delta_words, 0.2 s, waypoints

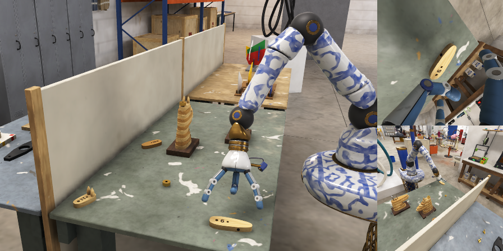R 144 565 893, -10 86 -49, -20 -50 -84, 120, tips 0 29 108, 76 44 143, -76 44 144. Base. Camera 627, 1 35 94, 100 -3 0

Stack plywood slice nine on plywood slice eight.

R right 2 down 32 ccw 1 open 3t500499496i501500500m498501499
